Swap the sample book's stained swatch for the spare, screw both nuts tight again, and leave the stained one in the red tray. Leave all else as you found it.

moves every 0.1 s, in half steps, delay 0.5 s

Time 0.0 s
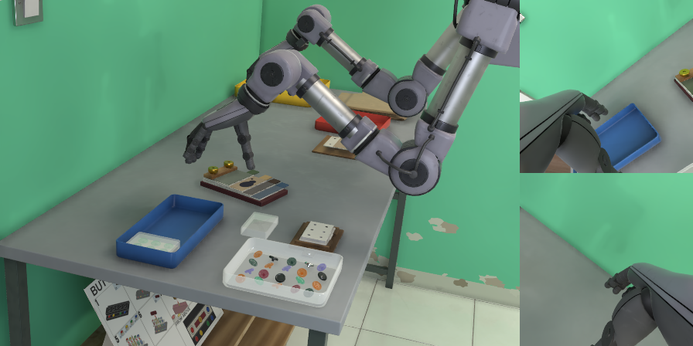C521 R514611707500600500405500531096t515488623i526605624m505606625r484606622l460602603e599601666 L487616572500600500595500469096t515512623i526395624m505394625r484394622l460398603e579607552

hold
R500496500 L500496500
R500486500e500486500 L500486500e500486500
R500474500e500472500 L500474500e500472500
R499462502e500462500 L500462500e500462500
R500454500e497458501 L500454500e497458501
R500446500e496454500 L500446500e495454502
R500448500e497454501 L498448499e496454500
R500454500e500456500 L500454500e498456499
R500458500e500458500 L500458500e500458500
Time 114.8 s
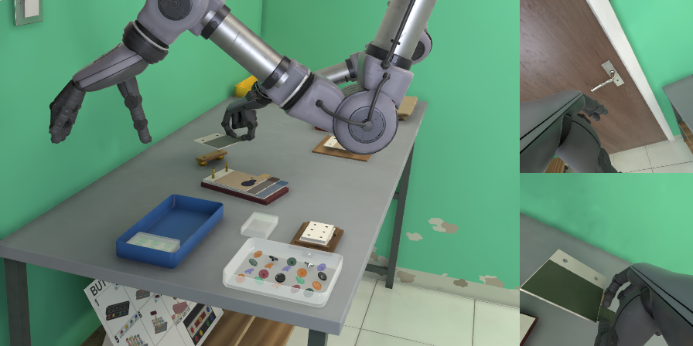C521 R493639681500600500428500570007t515529609i522559610m505545563r488543556l472540551e585562646 L447577484500600500600500499096t515512623i526395624m505394625r484394622l460398603e540568493

R500518500
R500514500
R500512500
R501508498
hold
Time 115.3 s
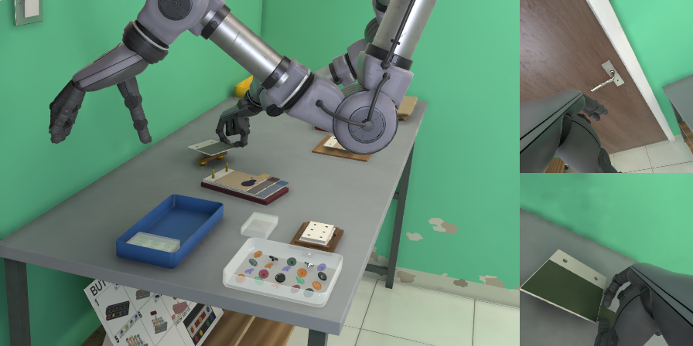C521 R491649688500600500429500571007t515529609i522559610m505545563r488543556l472540551e576564646 L447577484500600500600500499096t515512623i526395624m505394625r484394622l460398603e540568493

R500500500
hold
Rt502514493i499487492
Rt501505498i500495498
Rt500499500i500501500
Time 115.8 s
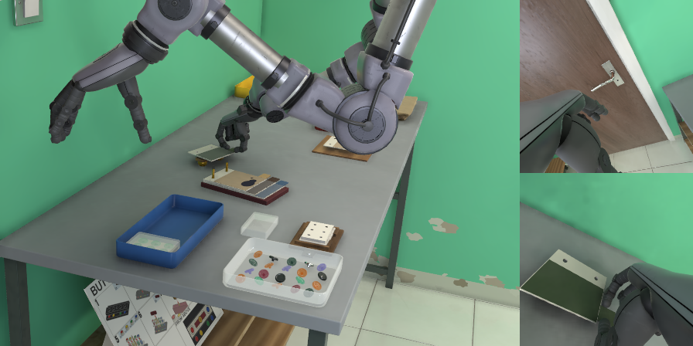C521 R490651688500600500429500571007t515529609i522559610m505545563r488543556l472540551e575564645 L447577484500600500600500499096t515512623i526395624m505394625r484394622l460398603e540568493

hold
Rt500498500
Rt500498500i500502500
Rt500497500i500505500m500499502r500499502l500499502
Rt500495500i501508500m500499506r500499505l500499504
Rt500497500r500499505l500499504
Rt500499499m500500506r500499505l500499505
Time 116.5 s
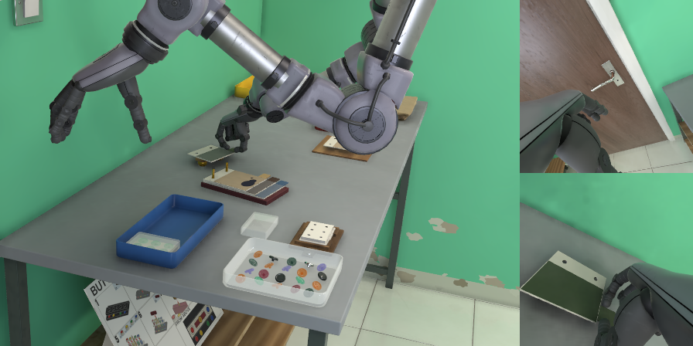C521 R490651688500600500429500571008t515529609i522559610m505545563r488543556l472540551e575564645 L447577484500600500600500499096t515512623i526395624m505394625r484394622l460398603e540568493

R500498500t500501499m500500506r500499505l500499504
R500484500r500499505l500499504
R501466498
R504450491
R510444480500498500500
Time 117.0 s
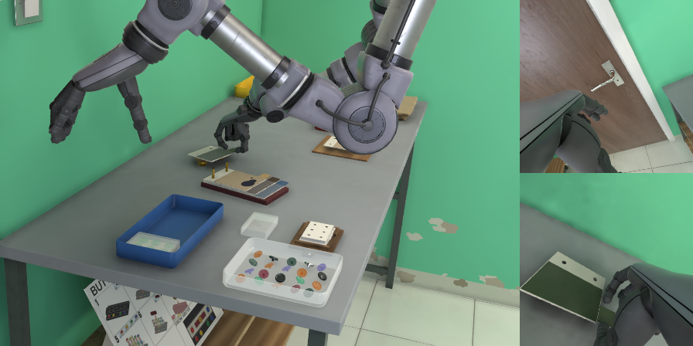C521 R490651688500600500429500571016t515524609i523567610m505543568r488542560l473539555e575564645 L447577484500600500600500499096t515512623i526395624m505394625r484394622l460398603e540568493

R523456453
R537474427500496500500
R543490410498496499500
R545498406498494499500
R543502410
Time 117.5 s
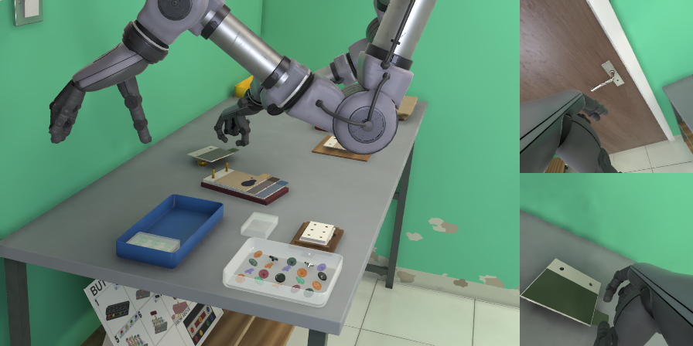C521 R491643687500600500429500571016t515525608i523568610m505543574r489540566l473538559e582562648 L447577484500600500600500499096t515512623i526395624m505394625r484394622l460398603e540568493

R544502408500496500500
R542502411500496500500
R538502419500496500500
R530508439497496501500
R520514459
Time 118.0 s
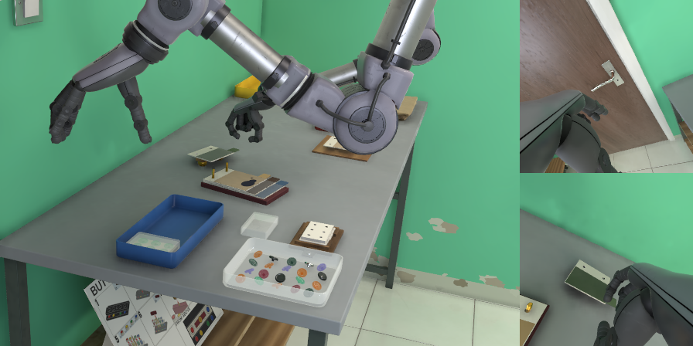C521 R501638667500600500427500568016t515525608i523568610m505543574r489540566l473538559e596562636 L447577484500600500600500499096t515512623i526395624m505394625r484394622l460398603e540568493

R510512480
hold
R500500500
hold
hold
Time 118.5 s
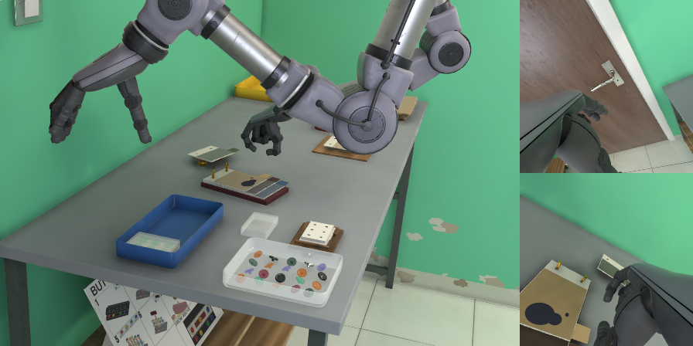C521 R511639647500600500425500566016t515525608i523568610m505543574r489540566l473538559e605562619 L447577484500600500600500499096t515512623i526395624m505394625r484394622l460398603e540568493

hold
R500520500
R500540500501498498500
R500550500
R500548500
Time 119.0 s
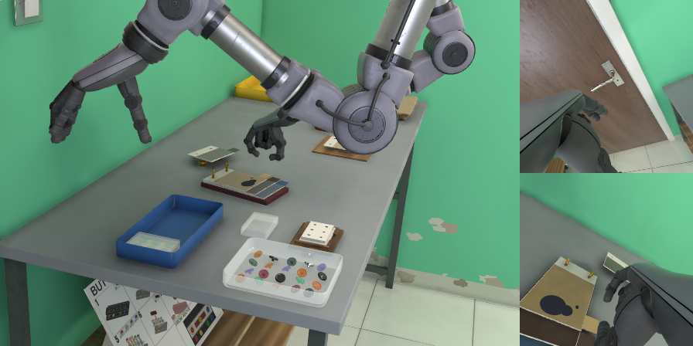C521 R511640645500600500425500566016t515525608i523568610m505543574r489540566l473538559e605562618 L447577484500600500600500499096t515512623i526395624m505394625r484394622l460398603e540568493

R500536500
R501526498
hold
R500504500
hold
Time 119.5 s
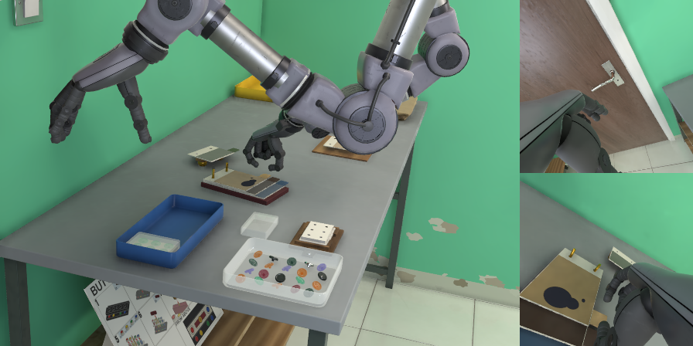C521 R511649645501600500424500565016t515525608i523568610m505543574r489540566l473538559e601564618 L447577484500600500600500499096t515512623i526395624m505394625r484394622l460398603e540568493

hold
Rt500501500i500498499
Rt500504500i499494499
hold
Rt500504500
Ri499496500
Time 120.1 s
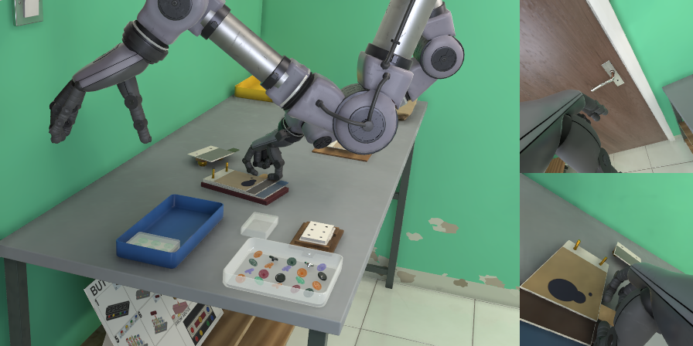C521 R511653645500600500424500565016t515525608i523568610m505543574r489540566l473538559e600564618 L447577484500600500600500499096t515512623i526395624m505394625r484394622l460398603e540568493

Ri499496500
Rt500497500i499496500
Rt501501499i500498499
Rt501504498i500498498m500500499r500500498l500500499
Rt501506499i500498499m500500498l500500498
Ri500497499m500500497r500500497
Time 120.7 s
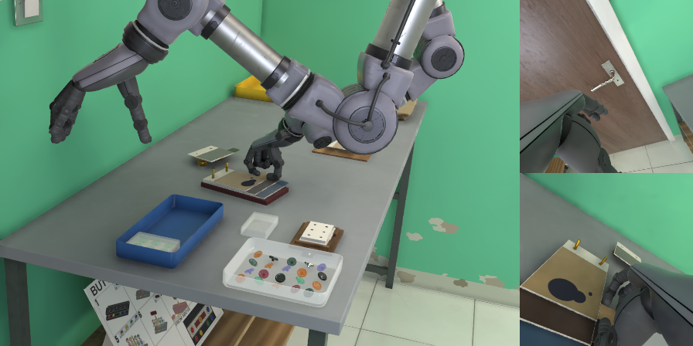C521 R511653645500600500424500565008t515529608i522560610m505543574r489540566l473538559e600564618 L447577484500600500600500499096t515512623i526395624m505394625r484394622l460398603e540568493

Rt500505499i499496499l500500498
Rt500505499i499495498m500500498r500500498
Rt500506498i499494497
hold
Rt501507498i500493497m500500498r500501499l500501499
hold
Rt501509497i499491496r500501499l500501498
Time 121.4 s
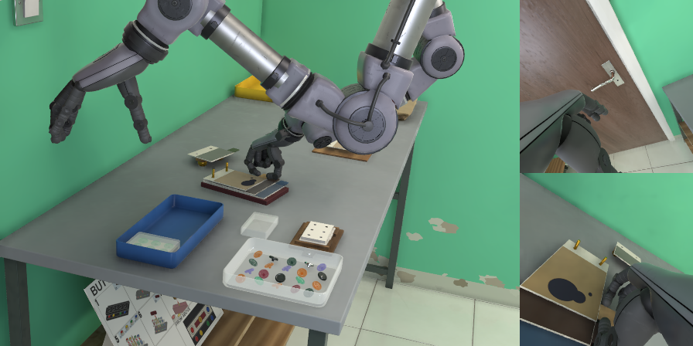C521 R511653645500600500424500565007t516530608i522560610m505543571r489540563l473538557e600564618 L447577484500600500600500499096t515512623i526395624m505394625r484394622l460398603e540568493

hold
Rt501510496i499490495m500500499r500500499
hold
Rt501512496i499489494m500501498r500500498l500500499
hold
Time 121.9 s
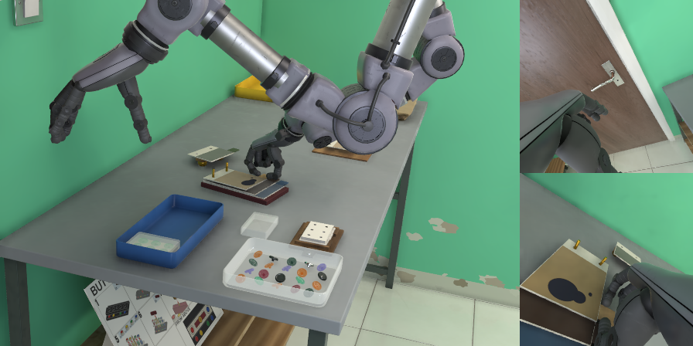C521 R511653645500600500424500565007t515530608i522560610m505543568r488541561l473539556e600564618 L447577484500600500600500499096t515512623i526395624m505394625r484394622l460398603e540568493

R500500500500502500500t501513495i499488493
R500498500
R500494500t502514494i499486492m500500499r500501499l500500499
R500486500502500501500
R500480500t502516493i499485491m500500498r500501498l500501499
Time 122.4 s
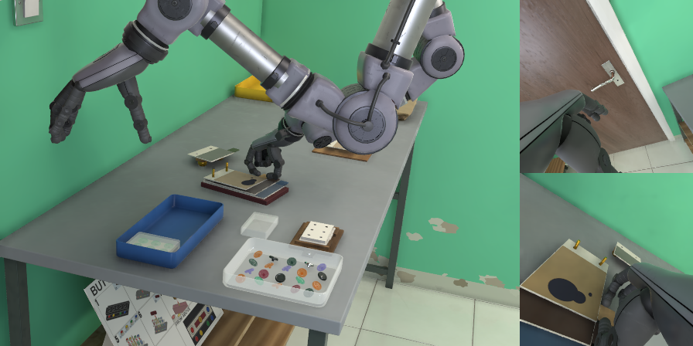C521 R511653645500600500424500565007t515530609i522560610m505544567r488542559l473539554e600564618 L447577484500600500600500499096t515512623i526395624m505394625r484394622l460398603e540568493

R500478500
R498476499t503517492i499484490l500501499
R500474500
R501474498
R500482500t503518491i499483489m500501499r500500499l500500499
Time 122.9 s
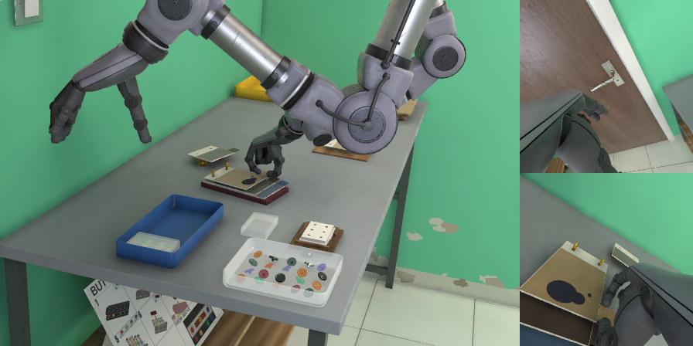C521 R512650645500600501425500566007t515530609i522559610m505544565r488543558l472539553e601564617 L447577484500600500600500499096t515512623i526395624m505394625r484394622l460398603e540568493

hold
hold
hold
R499480502 L506500501
R498460508502504501500 L513500502
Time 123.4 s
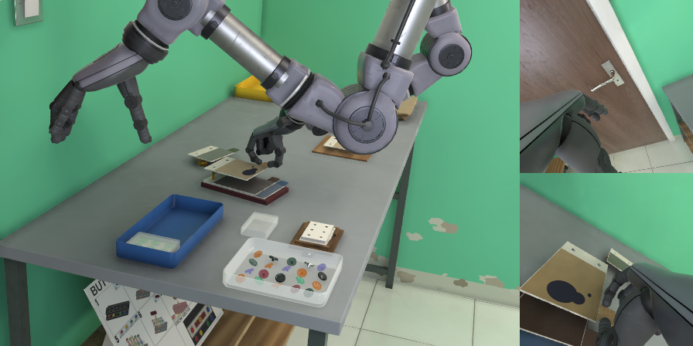C521 R512644645500600501425500566007t515530609i522559610m505545564r488543557l472540552e603563617 L447577484500600500600500499096t515512623i526395624m505394625r484394622l460398603e540568493

R496456534502514501500 L517500502
R492466561500522500500 L518500500
R487478585500530500500 L521500499
R486492591500534500500 L524500501
R487500594500536500500 L527500500
R485500598500536500500 L530502499
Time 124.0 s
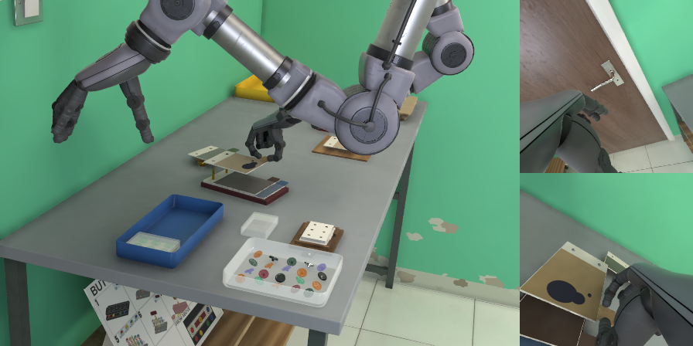C521 R511639646500600501426499567008t515530609i522559610m505545563r488543556l472540551e605562619 L449577484500600500600500499096t515512623i526395624m505394625r484394622l460398603e542569493

R486500596501534498500 L532500498
R486500596501534498500 L534500499
R487498594502536501500 L533500501
R485498598502536501500 L531500500
R486498596500536500500 L530502499
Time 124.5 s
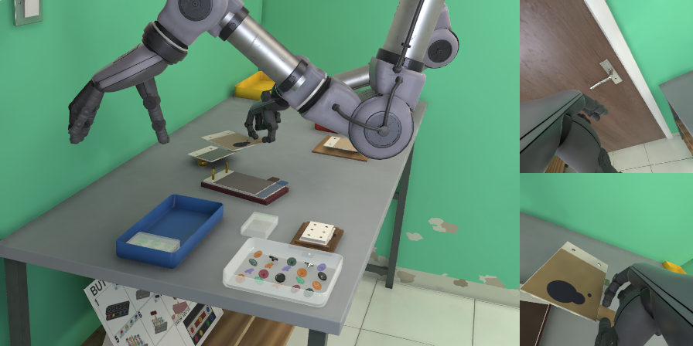C521 R508635669500600500449500586008t515530609i522559610m505545563r488543556l472540551e597561639 L455577484500600500600500499096t515512623i526395624m505394625r484394622l460398603e548570492

R487498594500534500500 L525500499
R487498589501534498500 L522500500
R488500583501532498500 L521500499
R490500569502526501500 L516500499
R494500548502518501500 L513500500
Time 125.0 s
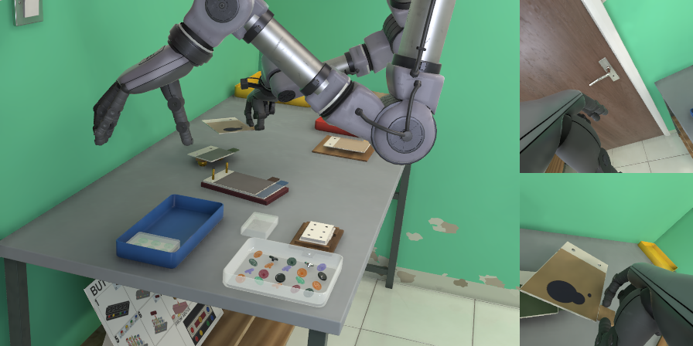C521 R504635695500600500479500598008t515530609i522559610m505545563r488543556l472540551e584559653 L464577484500600500600500499096t515512623i526395624m505394625r484394622l460398603e557571490

R496500527
R497500510500504500500 L503500499
hold
hold
B500500499
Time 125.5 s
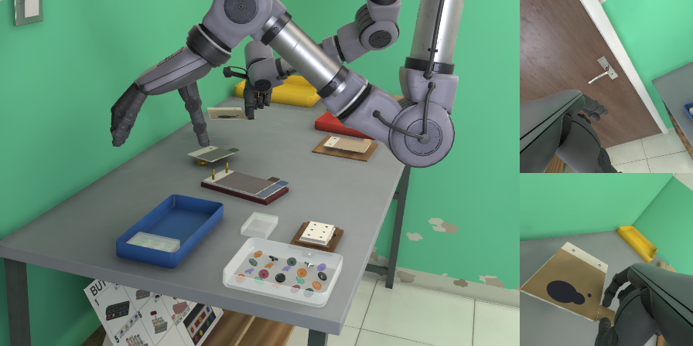C521 R501635716500600500506500600008t515530609i522559610m505545563r488543556l472540551e569557659 L469577484500600500600500499096t515512623i526395624m505394625r484394622l460398603e562571489

B498497492
B496491478
B492485461
B489480447
B486477436
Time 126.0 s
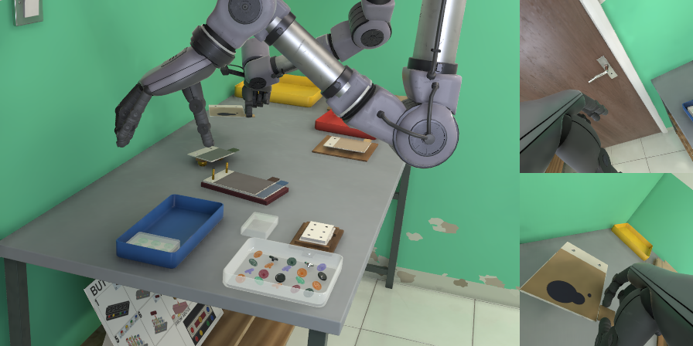C521 R501635718500600500509500600008t515530609i522559610m505545563r488543556l472540551e568557659 L470577484500600500600500499096t515512623i526395624m505394625r484394622l460398603e562571489

B485474429
B485474428
B486475432
B487477437
B489481448
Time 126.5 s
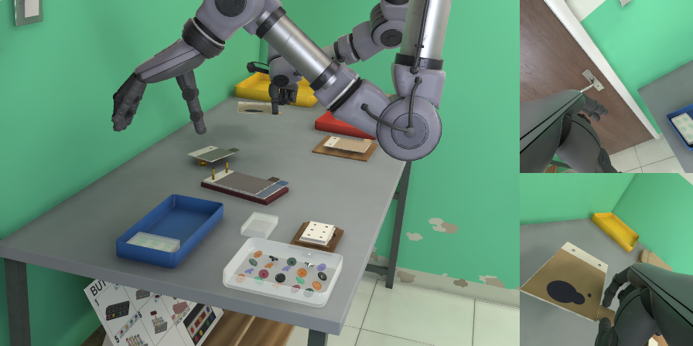C521 R531635735500600500524500597008t515530609i522559610m505545563r488543556l472540551e589557667 L465577508500600500599500484096t515512623i526395624m505394625r484394622l460398603e557571500

B492486460
B495492478
hold
R496500498501500498500
hold
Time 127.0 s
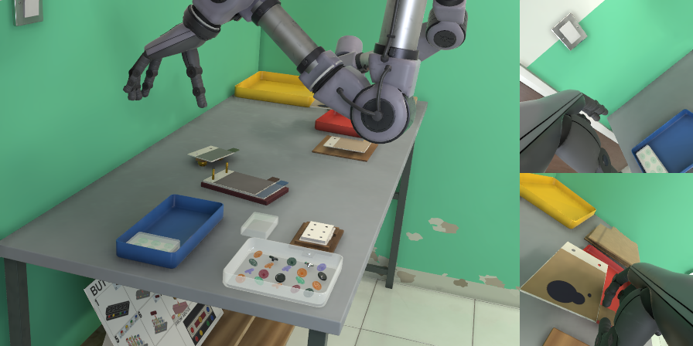C521 R583635753499600500546500589008t515530609i522559610m505545563r488543556l472540551e623557672 L465577548500600500592500461096t515512623i526395624m505394625r484394622l460398603e552571518

R500500500
hold
hold
hold
R493516514500506500500
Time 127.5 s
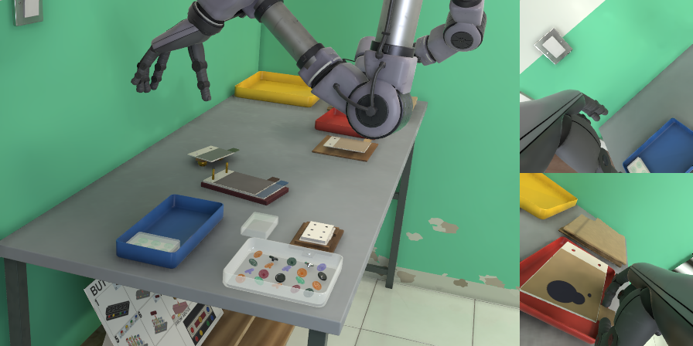C521 R592635754500600500550500587008t515530609i522559610m505545563r488543556l472540551e628557672 L466577554500600500590500457096t515512623i526395624m505394625r484394622l460398603e552571520

R488534528500512500500
R485550530500512500500
R489560521500510500500
R495562511
R496554503
R500538500
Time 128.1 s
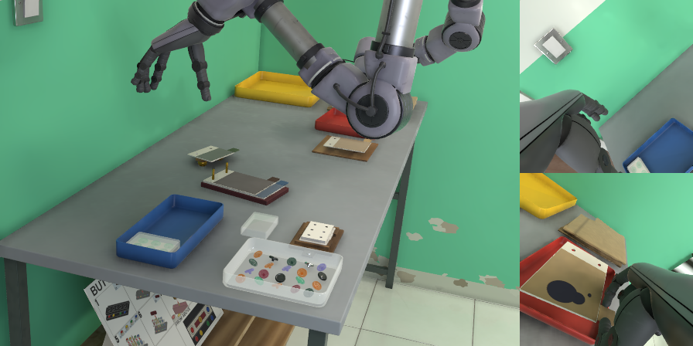C521 R591637756500600500552500585008t515530609i522559610m505545563r488543556l472540551e621559673 L466577554500600500590500457096t515512623i526395624m505394625r484394622l460398603e552571520

R500524500
R501526494
R503530486
hold
hold
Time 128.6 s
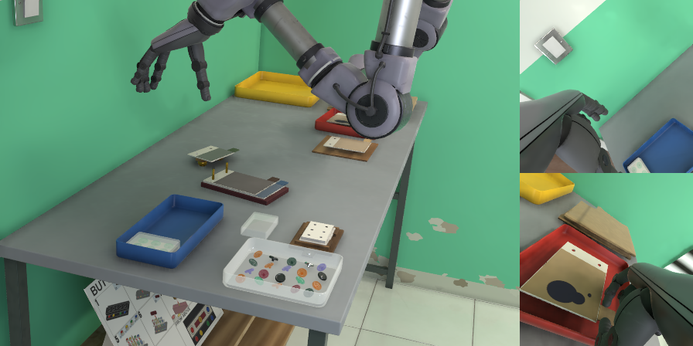C521 R589651760500600500557500582007t515530608i522560610m505545563r488543556l472540551e600558676 L466577554500600500590500457096t515512623i526395624m505394625r484394622l460398603e552571520

R500504496
hold
hold
Rt502514494i499488493
Rt501505498i500496498
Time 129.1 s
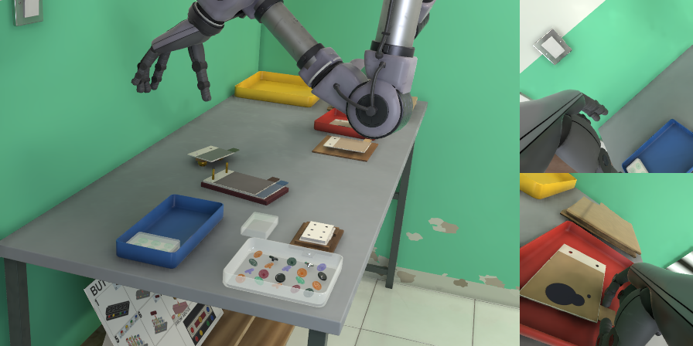C521 R589656759499600498557502582008t515530609i522559610m505545563r488543556l472540551e593556678 L466577554500600500590500457096t515512623i526395624m505394625r484394622l460398603e552571520

Rt500499500i500501500
hold
Rt500498500
Rt500498500i500503500m500499502r500499502l500499501
Rt501495500i501507500m500499505r500499505l500499504
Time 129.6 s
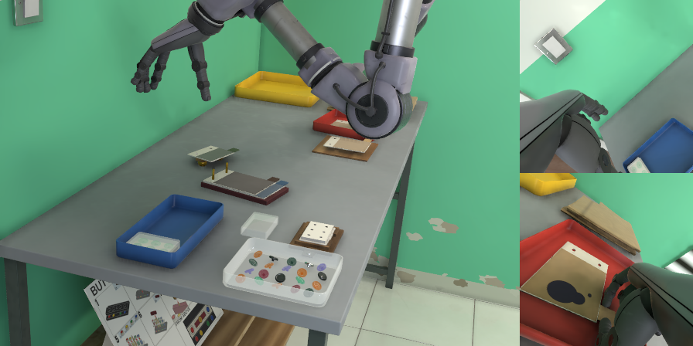C521 R589656760500600500557500582008t515530609i522559610m505545563r488543556l472540551e592556678 L466577554500600500590500457096t515512623i526395624m505394625r484394622l460398603e552571520

Ri501507500m500498507r500499505
Rt501498500m500499507r500499505l500499505
Rm500500505r500499505l500499504
R500496500m500500504r500499505l500499504
R499482502l500499503
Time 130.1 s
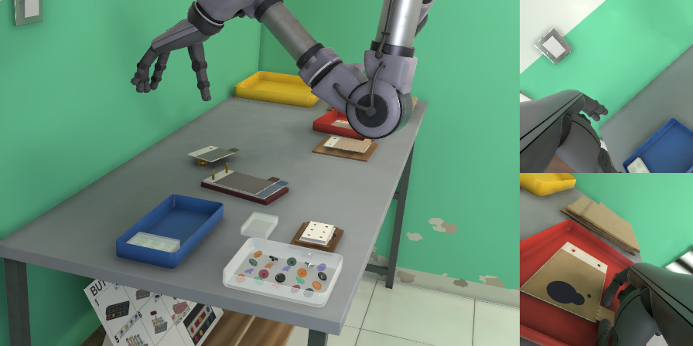C521 R589655760500600500557500582011t515527609i522563610m505544565r488542558l472539552e592556678 L466577554500600500590500457096t515512623i526395624m505394625r484394622l460398603e552571520

R502466501500498500500
R503448495500490500500
R500436487500480500500
R500442478500462500500
R497458470498444499500
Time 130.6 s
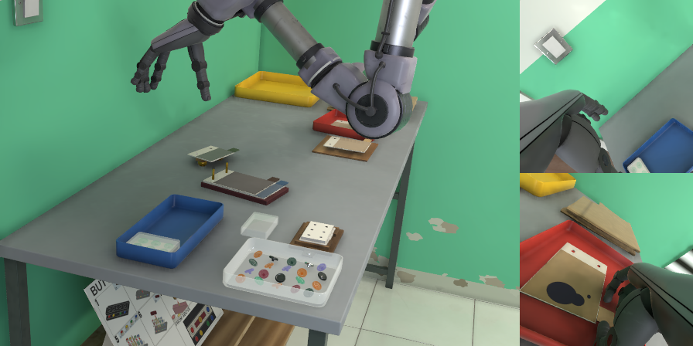C521 R589654760500600500557500582015t516525609i523567610m505543574r489540566l473538559e596557677 L466577554500600500590500457096t515512623i526395624m505394625r484394622l460398603e552571520

R499474462497434501500
R499486462499430502500
R499494462499430502500
R498498463499430502500
R500500464499432502500
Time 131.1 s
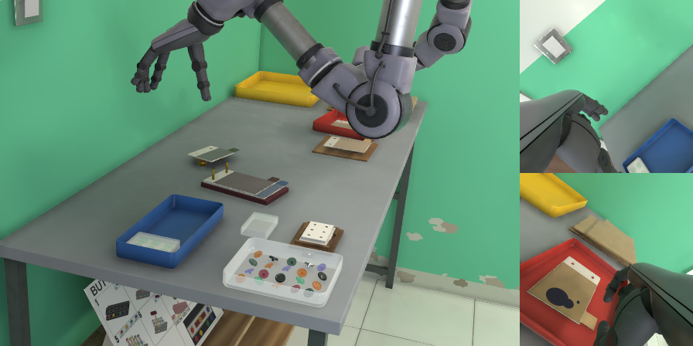C521 R589640756501600500534499594015t516525609i523567610m505543574r489540566l473537559e625559671 L466577554500600500590500457096t515512623i526395624m505394625r484394622l460398603e552571520

R500500464499430502500
R500500464499432502500
R500500464499432502500
R499500466502434501500
R498500468502436501500
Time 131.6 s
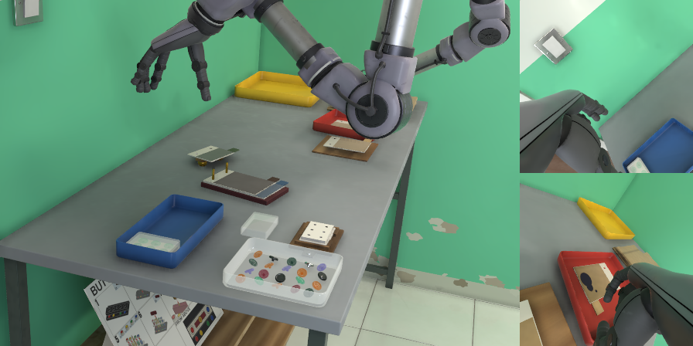C521 R589638745501600500473500596015t516525609i523567610m505543574r489540566l473537559e645552669 L466577554500600500590500457096t515512623i526395624m505394625r484394622l460398603e552571520

R501506476499450502500
R501512485499464502500
R500510491500480500500
R499504497498492499500
hold
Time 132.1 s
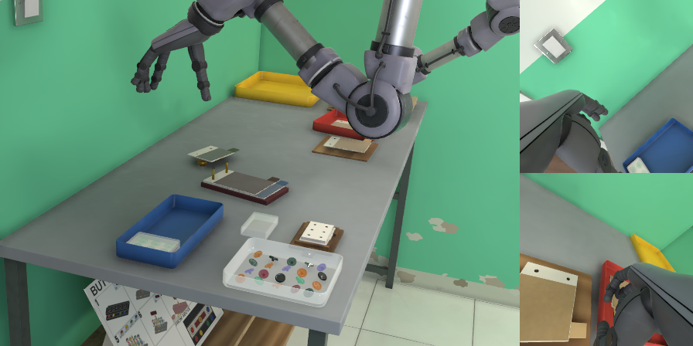C521 R589638736501600501423500564015t516525609i523567610m505543574r489540566l473537559e653544671 L466577554500600500590500457096t515512623i526395624m505394625r484394622l460398603e552571520

hold
R501520498
R502542496500502500500
R500552496
R499548497
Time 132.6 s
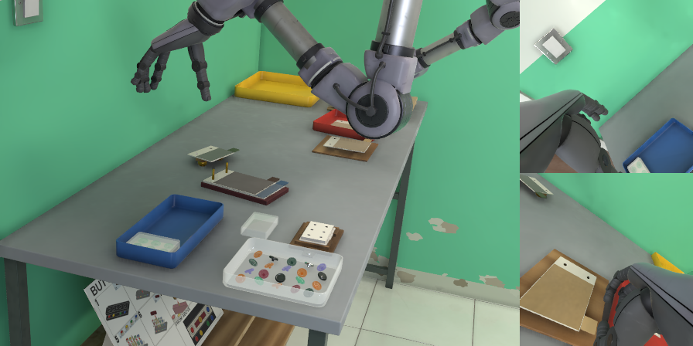C521 R589640733500600500413500549015t516525609i523567610m505543574r489540566l473537559e653542674 L466577554500600500590500457096t515512623i526395624m505394625r484394622l460398603e552571520

R500538500
R500526500
R500514500
hold
hold
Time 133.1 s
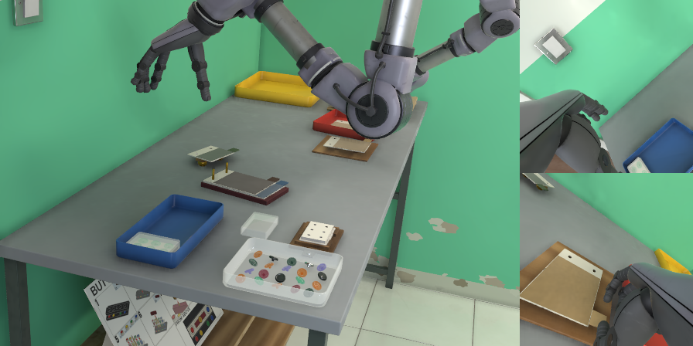C521 R589650733500600500413500550015t516525609i523567610m505543574r489540566l473537559e647549671 L466577554500600500590500457096t515512623i526395624m505394625r484394622l460398603e552571520

hold
Rt500503500i500496500
Rt500505500i500494500
hold
Ri500494500
Ri500494500
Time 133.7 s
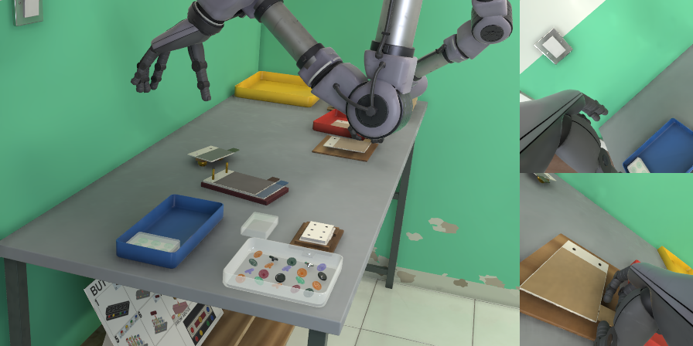C521 R589653733500600500414500550015t516525609i523567610m505543574r489540566l473537559e644551671 L466577554500600500590500457096t515512623i526395624m505394625r484394622l460398603e552571520

Rt500497499i500499499
Rt500502498i500496497m500500499r500500499l500500499
Ri500498497m500500498r500500498l500500498
Rt500504499i499496498m500500497r500500497
Rt501505499i500495498m500500497r500500497l500500498
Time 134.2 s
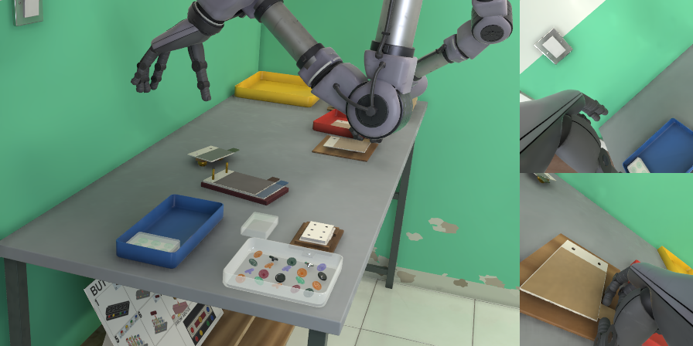C521 R589653733500600500414500550007t516530609i522560611m505543574r489540566l473537559e644551671 L466577554500600500590500457096t515512623i526395624m505394625r484394622l460398603e552571520

Rt501505499i500494498m500500497l500501498
Rt501507498i500493497r500501498
Ri500492497m500500498r500501498l500501498
Rt501509497i499492496m500500498
R502496501
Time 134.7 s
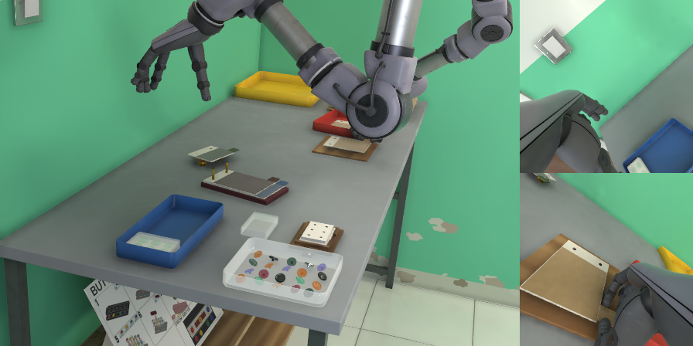C521 R589653733500600500414500550008t515529608i522559609m505543571r489540563l473537557e644551671 L466577554500600500590500457096t515512623i526395624m505394625r484394622l460398603e552571520

R503486499t501511496i499491495m500501498r500500498l500500499
R501476498
R501470498502502501500t501512495i499489494m500501498l500501498
R500462496502504501500
R502450487500506500500t502513494i499488493r500501499
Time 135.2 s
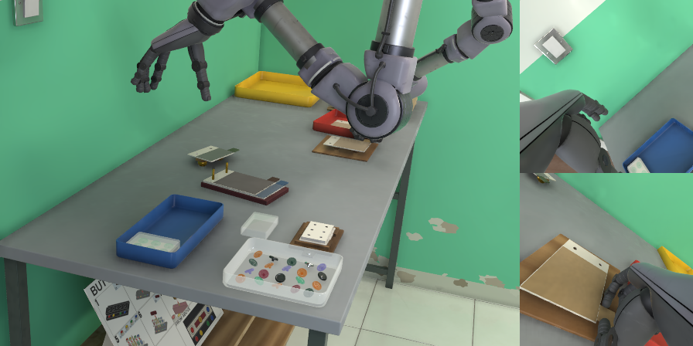C521 R589653733500600500414500550007t515529609i522559610m505543568r488541561l473539555e644551671 L466577554500600500590500457096t515512623i526395624m505394625r484394622l460398603e552571520

R505448471500514500500
R506460452499522502500t503514494i499487492m500500499r500501498l500500499
R506474434499528502500
R507488428499534502500t503516493i499485491m500500498
R510496422499538502500
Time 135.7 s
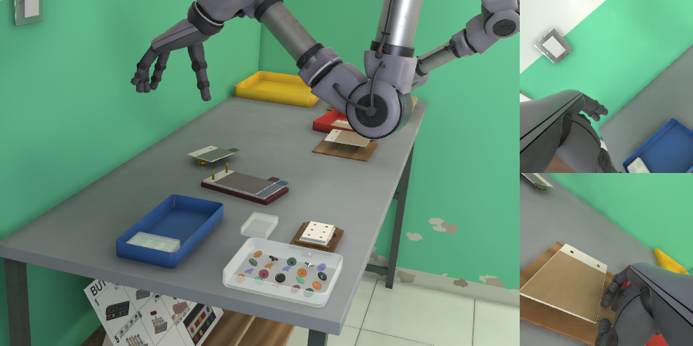C521 R589644731500600501415500552008t515529609i522559610m505545566r488542559l472539553e652546671 L466577554500600500590500457096t515512623i526395624m505394625r484394622l460398603e552571520

R511502420499538502500
R510502422500536500500m500500499r500500499l500501499
R509500428500536500500
R509502433500532500500
R508512448500524500500
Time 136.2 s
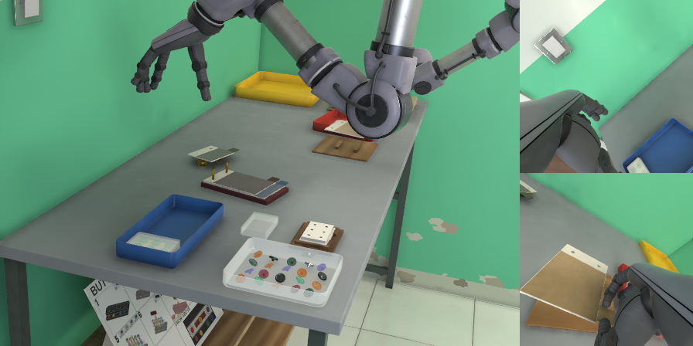C521 R591637715500600500431500573008t515529609i522559610m505545564r488543557l472539552e663543659 L466577554500600500590500457096t515512623i526395624m505394625r484394622l460398603e552571520

R504518464500516500500
R501514485499508502500
hold
R502500501
hold
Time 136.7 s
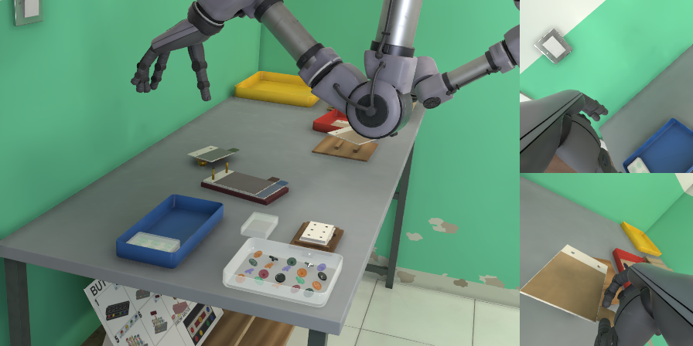C521 R594638697500600501456500590008t515529609i522559610m505545563r488543556l472540551e665548639 L466577554500600500590500457096t515512623i526395624m505394625r484394622l460398603e552571520

hold
hold
B501502505
B503506517
B506512532
R496500498 B508518547
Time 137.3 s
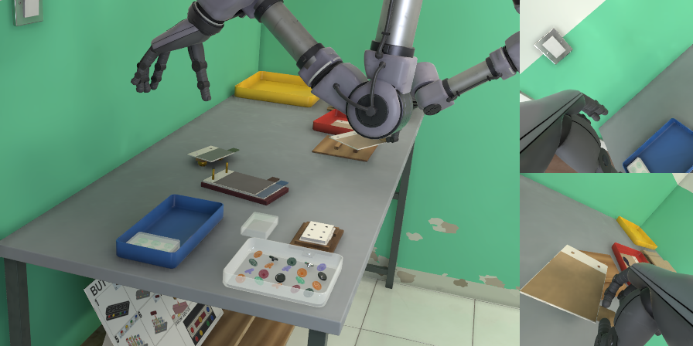C521 R594640695500600500459500591008t515529609i522559610m505545563r488543556l472540551e664549637 L466577554500600500590500457096t515512623i526395624m505394625r484394622l460398603e552571520

B510522559
B511526568
B511527572
B511527571
B511525568
B510522558
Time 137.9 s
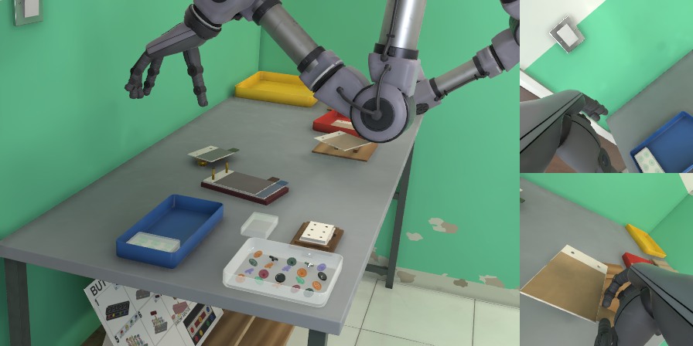C521 R576640691500600500450500586008t515529609i522559610m505545563r488543556l472540551e649549640 L464577537500600500594500467096t515512623i526395624m505394625r484394622l460398603e554571510

B507517546
B505511531
B502505515
hold
hold
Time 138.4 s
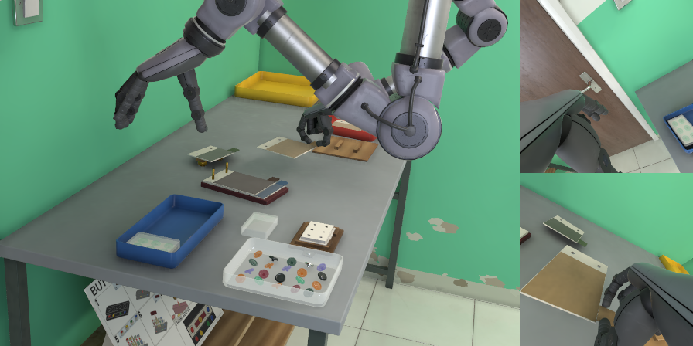C521 R537640673500600500430500571008t515529609i522559610m505545563r488543556l472540551e621549642 L467577495500600500600500492096t515512623i526395624m505394625r484394622l460398603e561571493

hold
hold
hold
R487502482499500502500
R471504463
